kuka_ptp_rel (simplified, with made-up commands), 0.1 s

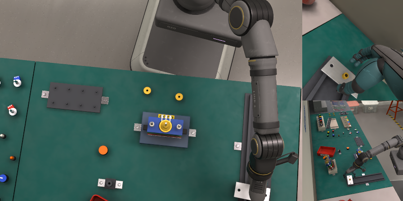R joints -48 54 -32 58 17 37 22, 616 310 42, 1 7 -100, 100 8 1, 54, tips 13 6 105, 18 72 106, 3 73 105. Torso joints 429. Base. Camera 703 50 1344, -20 -6 -98, -27 96 -1

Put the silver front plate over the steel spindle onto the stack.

PTP_REL {A1 -0.06, A2 0.17, A3 0.12, A4 0.49, A5 0.02, A6 -0.64, A7 0.02}
GRIP(54.1)
